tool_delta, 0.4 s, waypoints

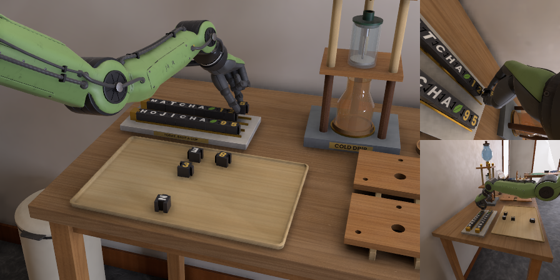R 63 536 1129, 39 91 -12, 29 0 96, 10, tips 15 30 124, 15 63 125, 7 45 62, -10 42 56. Base. Camera 596, 0 49 87, 100 0 0

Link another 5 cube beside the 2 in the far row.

R504500508500500500490t502514496i503486496m500500500r500500500
